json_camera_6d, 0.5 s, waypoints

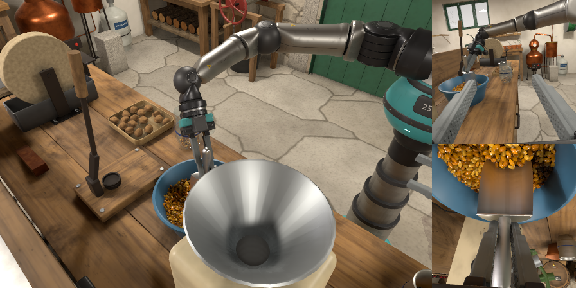R -23 67 760, 21 98 3, 94 -21 27, 17. L 430 59 649, -81 -43 39, 58 -56 59, 80. Camera 723, -1 -74 -67
{"right": {"position": [-0.023, 0.067, 0.760], "rotation": [-0.274, 0.031, 0.961, 0.939, -0.209, 0.274], "gripper": 0.017}, "left": {"position": [0.430, 0.059, 0.649], "rotation": [0.036, -0.710, -0.704, 0.580, -0.559, 0.593], "gripper": 0.080}}

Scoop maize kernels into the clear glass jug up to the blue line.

{"right": {"position": [-0.010, 0.092, 0.754], "rotation": [-0.495, -0.256, 0.830, 0.862, -0.268, 0.431], "gripper": 0.000}, "left": {"position": [0.430, 0.059, 0.649], "rotation": [0.036, -0.710, -0.704, 0.580, -0.559, 0.593], "gripper": 0.080}}
